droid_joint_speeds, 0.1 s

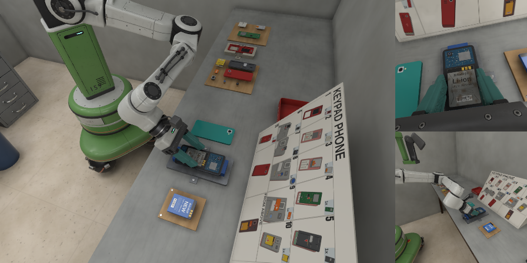R joints -56 74 93 113 -25 -93 91, 871 87 49, 62 42 -66, 57 -82 0, 54. Torso joints 342. Base. Camera 1178 -112 618, -52 35 -78, 59 81 -2

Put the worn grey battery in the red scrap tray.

[0.00, 0.00, 0.00, 0.00, 0.00, 0.00, 0.00, 0.85, 0.000, 0.000, 0.000, 0.00]
